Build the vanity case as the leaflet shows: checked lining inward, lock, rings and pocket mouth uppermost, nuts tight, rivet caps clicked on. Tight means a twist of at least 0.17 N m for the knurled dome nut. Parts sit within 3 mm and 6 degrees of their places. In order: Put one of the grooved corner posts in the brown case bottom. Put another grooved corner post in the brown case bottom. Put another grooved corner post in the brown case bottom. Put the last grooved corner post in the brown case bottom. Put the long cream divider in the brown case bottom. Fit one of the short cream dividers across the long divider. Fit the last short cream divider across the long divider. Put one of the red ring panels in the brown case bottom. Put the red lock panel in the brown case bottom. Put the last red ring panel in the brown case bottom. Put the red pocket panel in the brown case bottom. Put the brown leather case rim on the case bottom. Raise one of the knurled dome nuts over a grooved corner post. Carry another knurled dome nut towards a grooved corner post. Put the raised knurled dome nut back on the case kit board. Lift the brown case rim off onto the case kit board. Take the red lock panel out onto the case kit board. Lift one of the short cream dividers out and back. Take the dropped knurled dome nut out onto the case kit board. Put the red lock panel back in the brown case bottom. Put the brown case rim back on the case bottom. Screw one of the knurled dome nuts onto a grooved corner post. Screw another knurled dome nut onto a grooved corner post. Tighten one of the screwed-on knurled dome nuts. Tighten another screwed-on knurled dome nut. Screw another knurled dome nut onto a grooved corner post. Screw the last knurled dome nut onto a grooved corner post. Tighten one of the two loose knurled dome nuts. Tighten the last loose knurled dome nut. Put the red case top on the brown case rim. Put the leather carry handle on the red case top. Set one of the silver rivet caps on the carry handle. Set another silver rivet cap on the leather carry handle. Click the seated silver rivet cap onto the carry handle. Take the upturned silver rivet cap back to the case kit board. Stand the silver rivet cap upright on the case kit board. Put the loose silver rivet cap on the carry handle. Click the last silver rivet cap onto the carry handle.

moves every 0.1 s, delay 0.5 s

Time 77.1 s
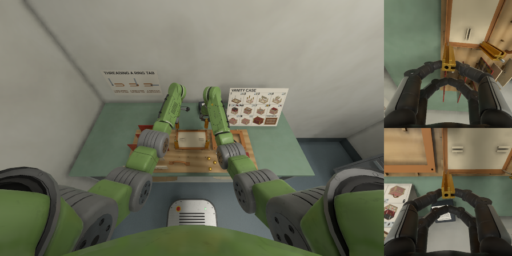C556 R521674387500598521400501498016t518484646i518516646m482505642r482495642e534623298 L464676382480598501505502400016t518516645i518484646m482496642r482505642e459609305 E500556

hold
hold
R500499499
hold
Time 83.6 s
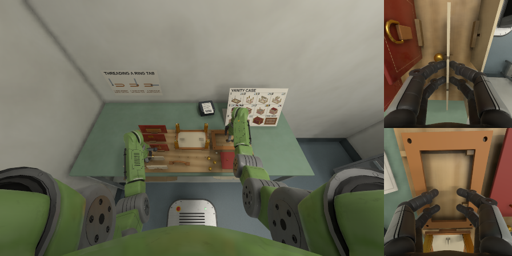C556 R562700366500600499500499400034t519475646i518525647m482525646r482475646e551630290 L422700328498600501500501400001t518508647i518491647m482491647r482510647e443634253 E500556

Lt500473483
Lm500536475r500465476
hold
Lt500474484
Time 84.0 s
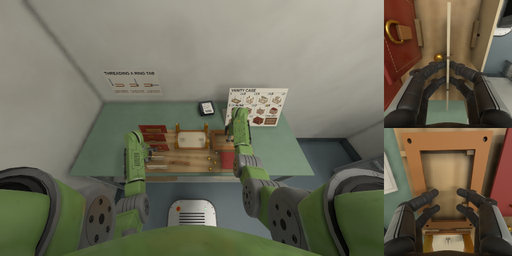C556 R562700366500600499500499400034t518475646i518525647m482525646r482475646e551630290 L422701328498600501500501400000t518506646i518492646m482493646r482507646e443634253 E500556

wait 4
L501500499
hold
hold
L500497499
L500484499
L501469500500502500500
L507456503500509500500
Re500500501 L515449507500518500500e500480508
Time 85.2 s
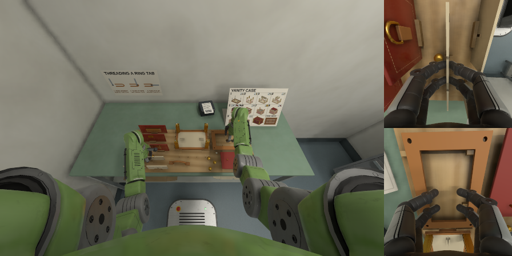C556 R562700366500600499500499400034t518475646i518525647m482525646r482475646e551630290 L422701328498600501499501400000t518506646i518493646m482493646r482507646e443634253 E500556

L524447512499529500500
L531451515499538500500
L536463519499545500500
R500500499 L539476520499548500500
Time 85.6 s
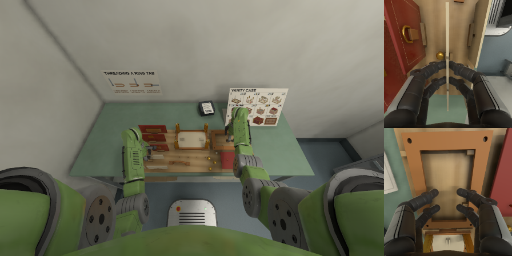C556 R562700365500600499500499400034t518475646i518525647m482525646r482475646e551630290 L423689329498600502494502400000t518506646i518492646m482493646r482507646e444631253 E500556

L540485521499550499500
L540489520500550499500
L540491520500549499500
Re500500501 L540491520500549500500e510484522
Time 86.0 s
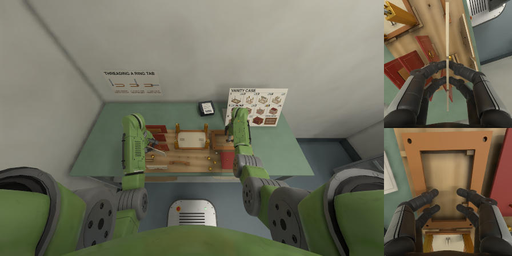C556 R562700366500600499500499400034t518475646i518525647m482525646r482475646e551630290 L435670335498600502445501416000t518506646i518492646m482493646r482507646e444622258 E500556

L539491520501550500500
L539492519501549499500
L535494518501545499500
L532496516500540499500
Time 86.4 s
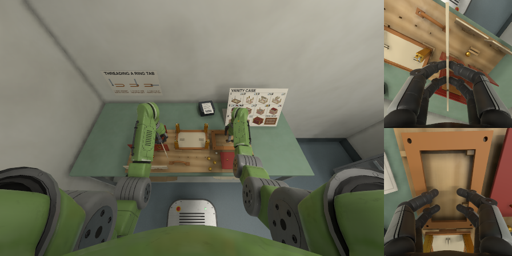C556 R562701365500600499500499400034t518475646i518525647m482525646r482475646e551630290 L452665344500600501403500474000t518506646i518492646m482493646r482507646e447617267 E500556

L526498514500534499500
L522498512501530499500
L521500510501528499500
L521501510501527500500
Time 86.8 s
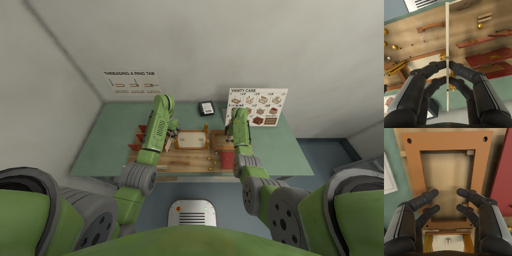C556 R562701365500600499500499400034t518475646i518525647m482525646r482475646e551630289 L469662353501600501410500544000t518506646i518492646m482493646r482507646e452611277 E500556

L520507510501525500500
L518517509501523499500
L519533509501524499500
L520547510501525499500
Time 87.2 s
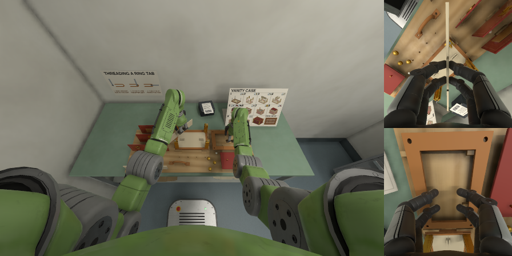C556 R562701365500600499500499400034t518475646i518525647m482525646r482475646e551630289 L479662358502600500440501580000t518506646i518492646m482493646r482507646e457607284 E500556

L518554509501523499500
L514553507501519499500
L507541503502511499500
L502526500502504499500
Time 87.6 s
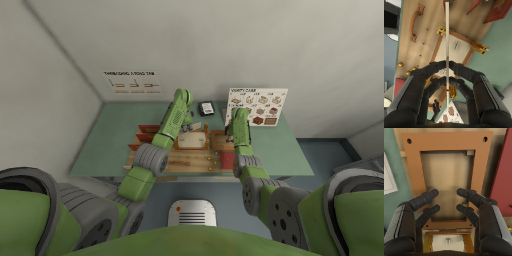C556 R562701365500600499500499400034t518475646i518525647m482525646r482475646e551631289 L487667363502600500468501595000t518506646i518492646m482493646r482507646e460606289 E500556

L499513498
hold
hold
hold
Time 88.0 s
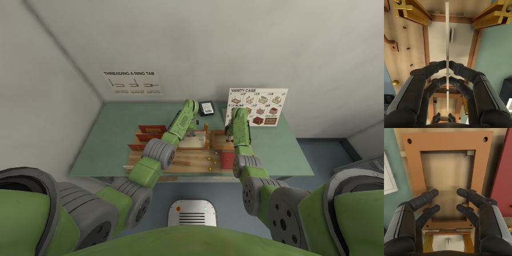C556 R562701365500600499500499400034t518475646i518525647m482525646r482475646e551631289 L495691366502600498500502600000t518506646i518492646m482493646r482507646e466611296 E500556

hold
hold
L500499499
L501499500501502501500
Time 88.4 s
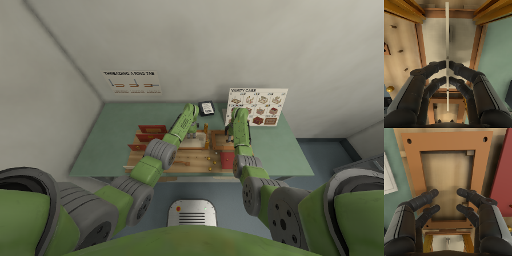C556 R562701365499600499500499400034t518475646i518525647m482525646r482475646e551631289 L495694366502600499501500600000t518506646i518492646m482493646r482507646e466613297 E500556

L501500500
L500502499
L499504498
L499504499
L499503499
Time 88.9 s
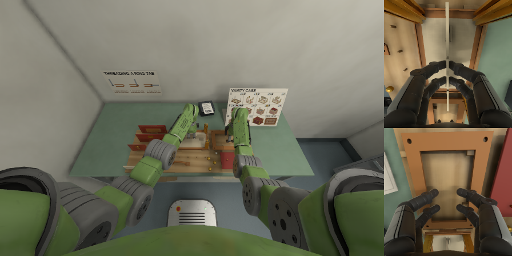C556 R562701365499600499500499400034t518475646i518525647m482525646r482475646e551631289 L495694366502600500501500600000t518506646i518492646m482493646r482507646e466613296 E500556

L499503498t500475485i500538474r500465476
L499505498
L499507499
L499498499
